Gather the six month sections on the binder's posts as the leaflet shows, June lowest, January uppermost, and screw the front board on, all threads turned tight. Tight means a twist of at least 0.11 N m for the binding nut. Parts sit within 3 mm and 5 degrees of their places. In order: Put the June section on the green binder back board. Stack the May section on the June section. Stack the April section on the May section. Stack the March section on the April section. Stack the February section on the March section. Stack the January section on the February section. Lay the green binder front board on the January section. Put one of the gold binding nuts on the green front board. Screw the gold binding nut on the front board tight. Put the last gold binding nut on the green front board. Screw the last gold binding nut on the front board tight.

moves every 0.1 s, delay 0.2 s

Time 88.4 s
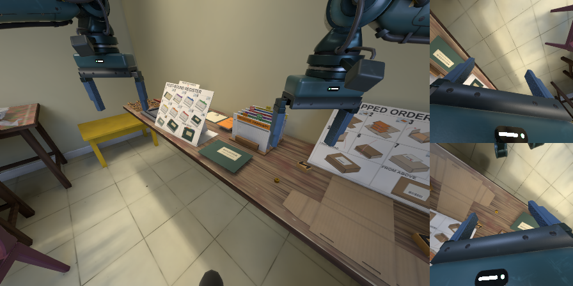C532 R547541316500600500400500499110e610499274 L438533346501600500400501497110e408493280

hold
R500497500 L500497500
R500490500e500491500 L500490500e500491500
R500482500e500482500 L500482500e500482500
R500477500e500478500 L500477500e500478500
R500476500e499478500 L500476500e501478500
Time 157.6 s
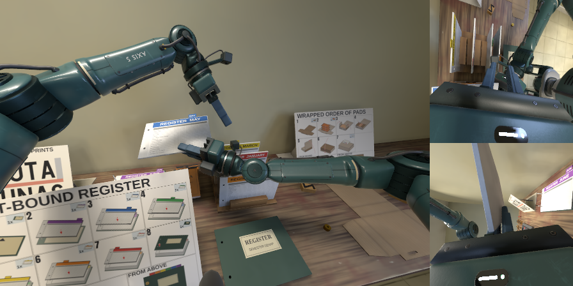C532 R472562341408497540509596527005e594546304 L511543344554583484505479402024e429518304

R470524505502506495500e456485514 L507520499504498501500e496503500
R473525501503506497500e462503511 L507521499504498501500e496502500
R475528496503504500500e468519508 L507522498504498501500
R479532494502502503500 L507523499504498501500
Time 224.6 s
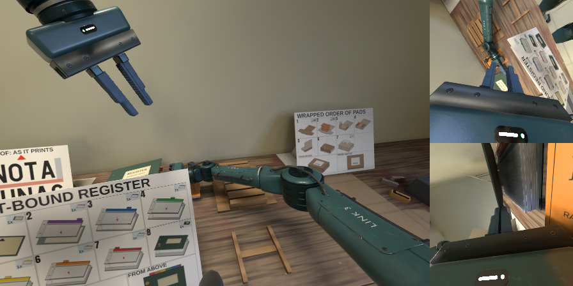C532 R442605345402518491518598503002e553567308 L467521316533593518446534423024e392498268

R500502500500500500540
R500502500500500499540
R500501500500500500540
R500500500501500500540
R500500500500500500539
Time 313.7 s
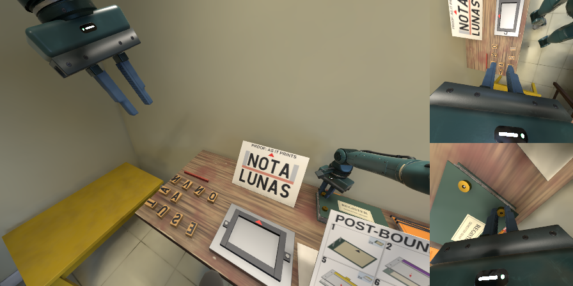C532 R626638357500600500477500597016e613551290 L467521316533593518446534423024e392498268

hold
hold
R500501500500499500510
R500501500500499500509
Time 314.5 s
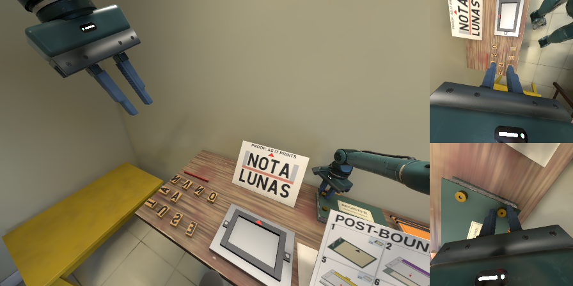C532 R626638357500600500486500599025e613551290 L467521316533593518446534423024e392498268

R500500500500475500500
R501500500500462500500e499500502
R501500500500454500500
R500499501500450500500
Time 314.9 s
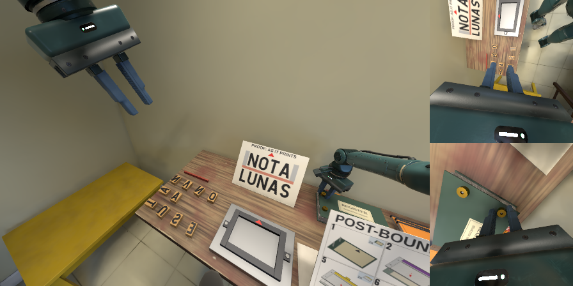C532 R626638357500600500460500592025e613551290 L467521316533593518446534423024e392498268

R500500500500450500500
R500500500500450500500e500500499
R500500499500450500500
R499500500500450500500
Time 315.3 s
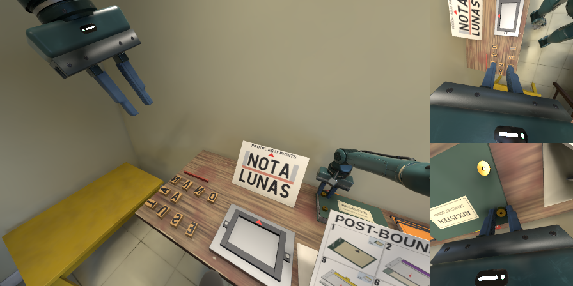C532 R626638357500600500409500541025e613552289 L467521316533593517446534423024e392498268

R500501500500450500500
R500500501501450500500e500499501
R501500500501450500500
R500499500500450500500
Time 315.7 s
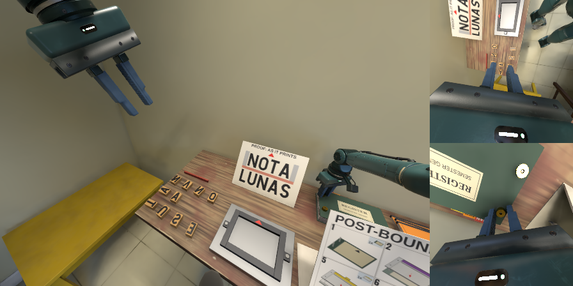C532 R626638357500600500405500468025e614552289 L467521316533593517446534423024e392498268

R500500500500451500500
R500500500500450500500
R501500499500450499500
R500500500501450500500e501499500
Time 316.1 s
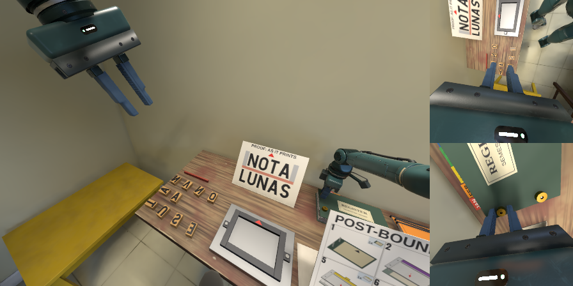C532 R626638357500600500452500412025e614554289 L467521316533593517446534423024e392498268

R500500501501462500500
R500500501500481500500
hold
hold
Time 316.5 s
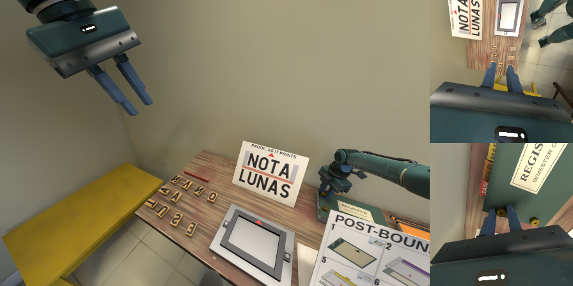C532 R626638357500600500513500401025e614554289 L467521316533593517446534423024e392498268

R500500500500501500475
hold
hold
hold
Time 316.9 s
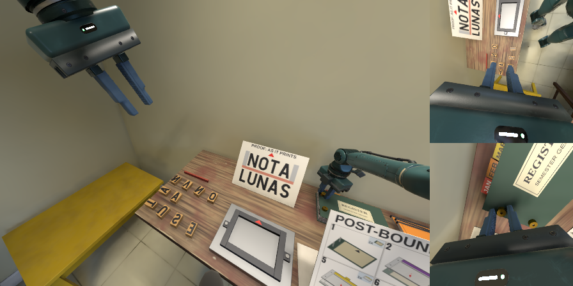C532 R626638357500600500514500401019e614554289 L467521316533593518446534423024e392498268

hold
hold
R500500500500504500500
R500500500500512500500
R500500500500524500500
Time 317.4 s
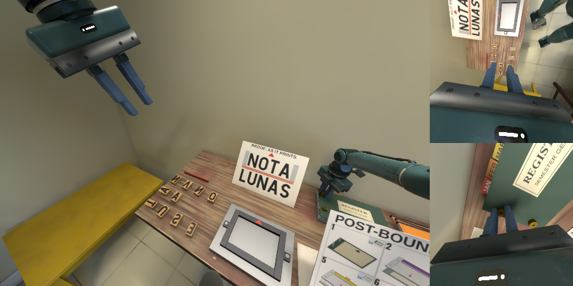C532 R626638357500600500514500401016e614554289 L467521316533593518446534423024e392498268

R500500500500538500500
R500500500500547500500e500497500
R500500500500550500500
R500500500500550500500
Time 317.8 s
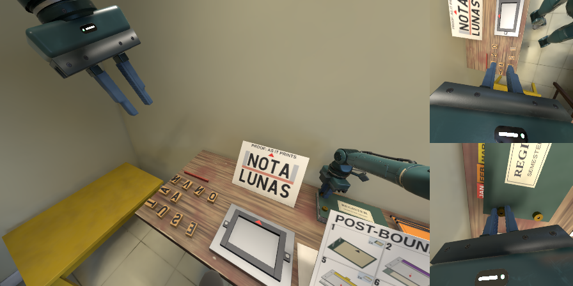C532 R626638357500600500470500405016e614553289 L467521316533593518446534423024e392498268

R500501500500549500500
R500501500499549500500e497497502
R500501500499550500500
R500501500500550500500
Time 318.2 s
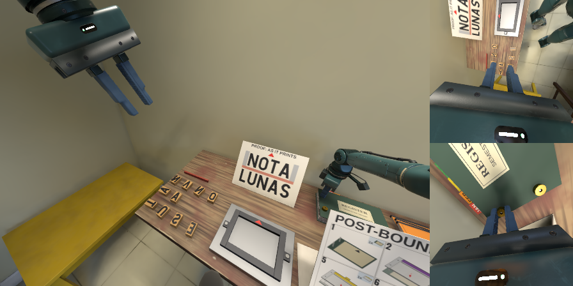C532 R626638357500600500413500450016e614553289 L467521316533593518446534423024e392498268

R500501500500550500500
R500501500500550501500e499497502
R500501500500550501500
R500501499499550500500
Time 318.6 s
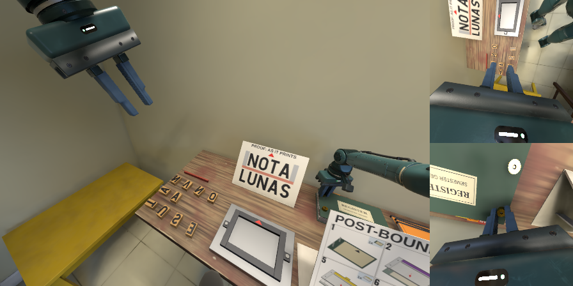C532 R626638357500600500401500513016e614552289 L467521316533593518446534423024e392498268

R500501499499550500500
R500501499500549501500
R500501499500550501500e499497503
R500501499499539500500
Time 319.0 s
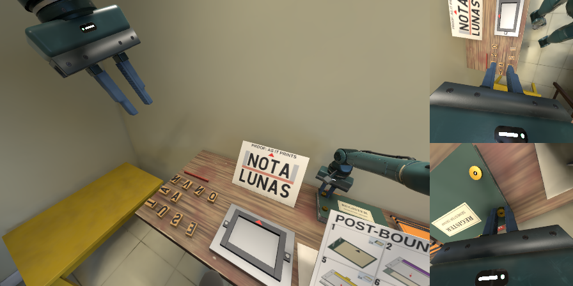C532 R626638357500600500444500583016e614551290 L467521316533593518446534423024e392498268

R500501499499519500500
hold
hold
R500501499500499500510
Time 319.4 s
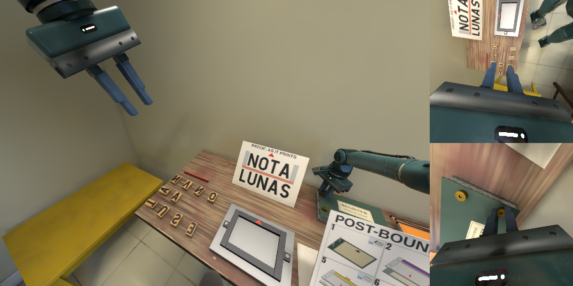C532 R626638357500600500485500599016e613550290 L467521316533593518446534423024e392498268

R500501499500499500509
R500500500
hold
R499499501500499500500
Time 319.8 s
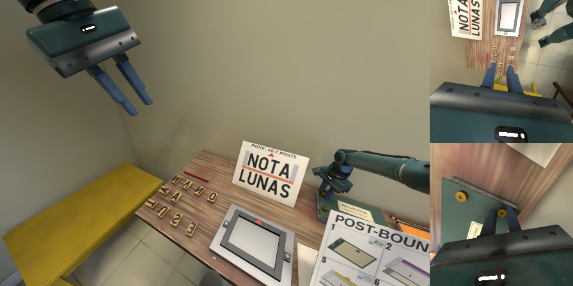C532 R626639357500600500485500599025e613550290 L467521316533593517446534423024e392498268

R499499501500492500500
R500499500500483500500
R500500500500469500500
R500500500500456500500
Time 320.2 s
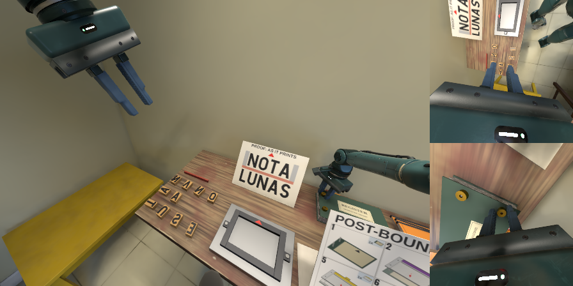C532 R626638357500600500477500597025e613551290 L467521316533593518446534423024e392498268

R500500500500451500500
R501500500500451500500e499499500
R500500500500450500500
R500500501501450500500
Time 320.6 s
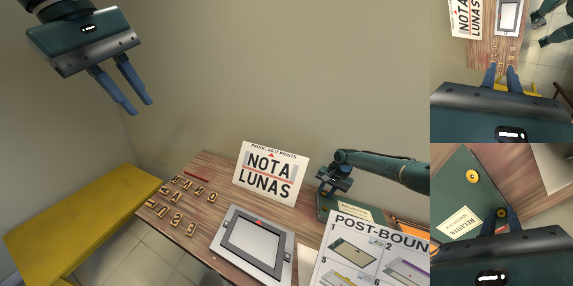C532 R626638357500600500423500564025e613552290 L467521316533593518446534423024e392498268

R500500500501450500500
R500500500500450500500
R500500500500450500500e499500501
R500500500500450500500
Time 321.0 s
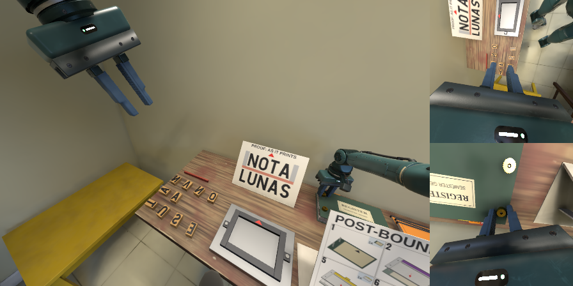C532 R626638357500600500400500494025e614553289 L467521316533593518446534423024e392498268

R500500500501450500500
R500500500501450500500
R501500500500451499500
R500500501500451499500e499500500
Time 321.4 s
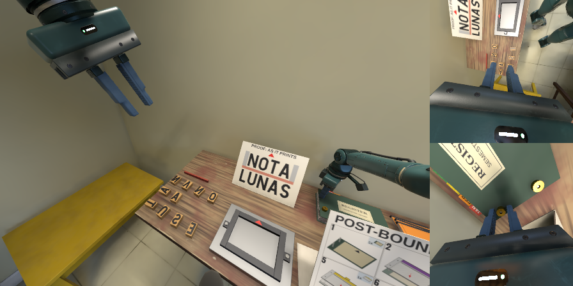C532 R626639357500600500424500435025e614553289 L467521316533593518446534423024e392498268

R499500501500450500500
R500499500500453500500
R501500499500471500500
hold
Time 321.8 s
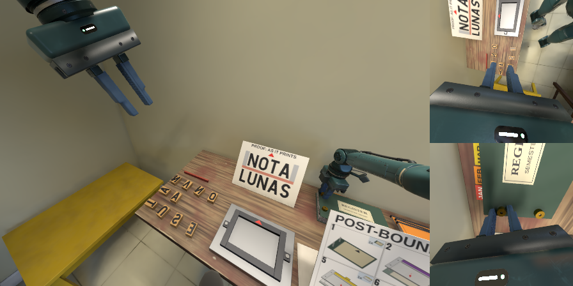C532 R626638357500600500498500400025e614554289 L467521316533593517446534423024e392498268

R500500500500499500500
R500500501500500500475
hold
hold
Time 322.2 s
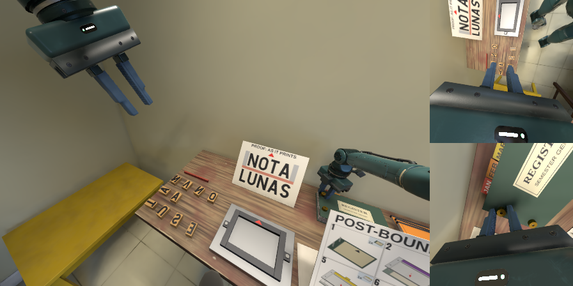C532 R626638357500600500515500401025e614554288 L467521316533593518446534423024e392498268

hold
R499500500501501500500
R499501500501508500500
R499501500500518500500e499497502
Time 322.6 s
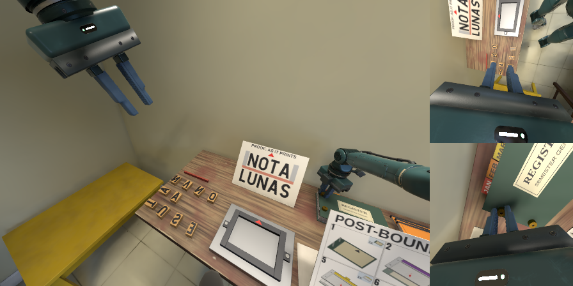C532 R626638357500600499515499401016e614554288 L467521316533593518446534423024e392498268

R499501500500532500500
R499501500500543500500
R499501500500549501500
R499501500500550501500e499498502
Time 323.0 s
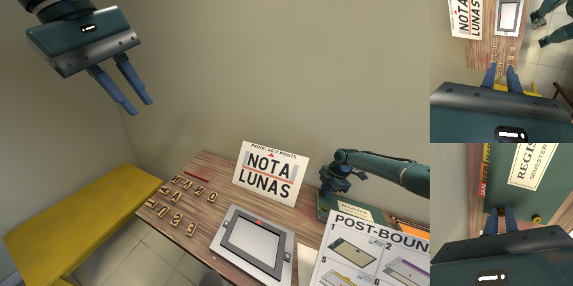C532 R626638357500600500479500402016e614553289 L467521316533593518446534423024e392498268

R500501500500550501500
R500501500499550500500
R500501500499550500500
R500501500500550501500e499497503
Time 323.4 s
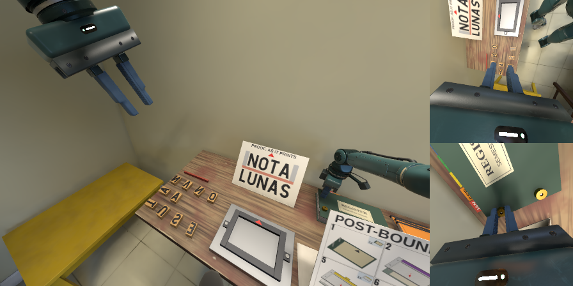C532 R626638357500600500418500442016e614553289 L467521316533593518446534423024e392498268

R500501500500550501500
R500501500500550500500
R500501500499550500500
R500501500499550500500
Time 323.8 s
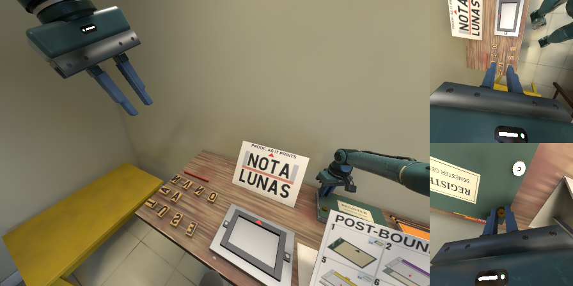C532 R626638357500600500401500514016e614552289 L467521316533593518446534423024e392498268

R500501500500550500500e499498503
R500501500500551500500
R500501500500551500500
R500501500500547500500
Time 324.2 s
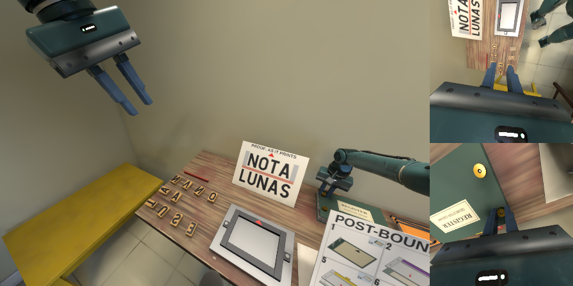C532 R626638357500600500437500578016e613551290 L467521316533593518446534423024e392498268

R500501499500529500500
hold
hold
hold
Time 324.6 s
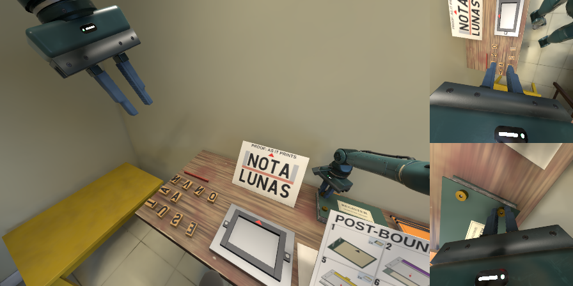C532 R626638357500600500486500599016e613551290 L467521316533593518446534423024e392498268

R500501500500500500510
R500501499500500500509
hold
hold
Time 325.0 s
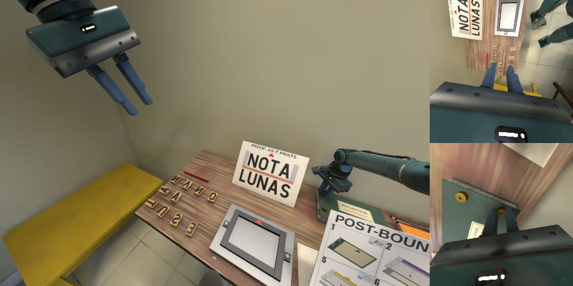C532 R626638357500600500487500599022e613551290 L467521316533593518446534423024e392498268

R501500501500495500500
R500500501500488500500e498498502
R499500500500476500500
R499499500500462500500
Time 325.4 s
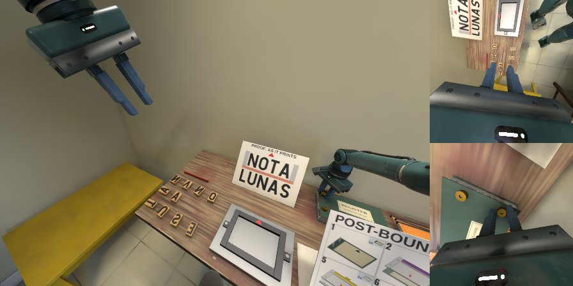C532 R626639357500600500482500598025e613551290 L467521316533593518446534423024e392498268

R501500499500453500500
R501500500500450500500e500501500
R500500500500450500500
R499500501500450500500
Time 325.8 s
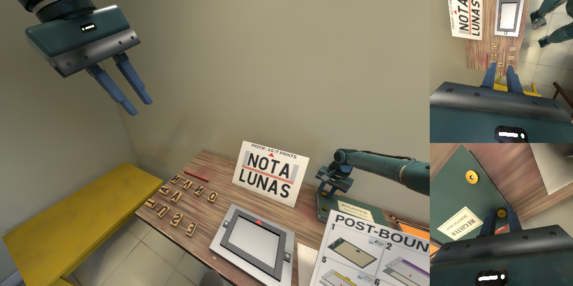C532 R626638357500600500424500565025e613551290 L467521316533593518446534423024e392498268

R500500500500450500500
R501500500500450500500e500501499
R500500500501450500500
R500500501501450500500
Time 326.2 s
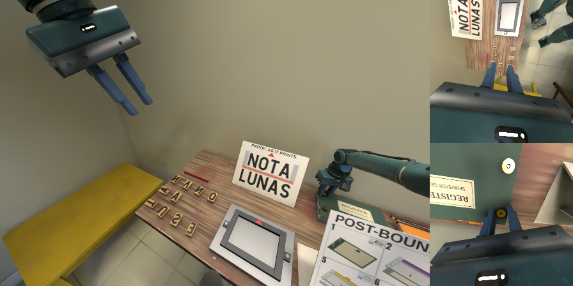C532 R626638357500600500400500496025e614552289 L467521316533593518446534423024e392498268

R500500500500450500500e499499500
R500500500500450500500
R500500501500450500500
R501500500500451500500
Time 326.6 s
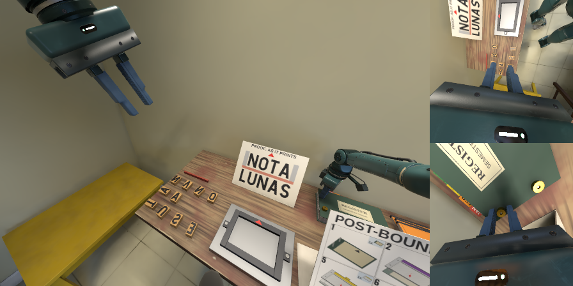C532 R626639357500600500430500429025e614553289 L467521316533593518446534423024e392498268

R500500500500450500500
R500500500501450499500e502499498
R500500500501462500500
R500499500500481500500
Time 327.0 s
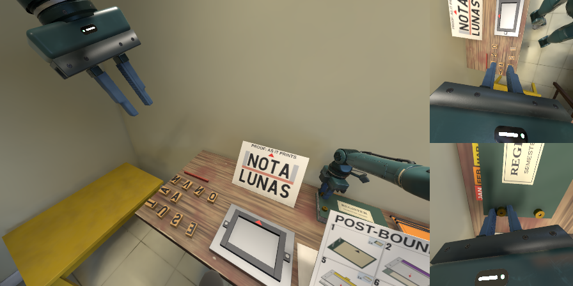C532 R626639357500600500497500400025e614554289 L467521316533593517446534423024e392498268

hold
hold
R500500500500501500475
hold
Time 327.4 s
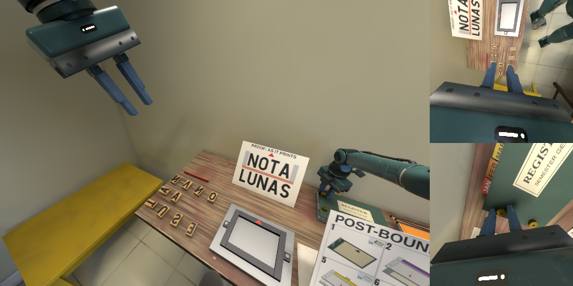C532 R626638357500600500514500401025e614554289 L467521316533593518446534423024e392498268

R500500500500500500500
hold
hold
hold
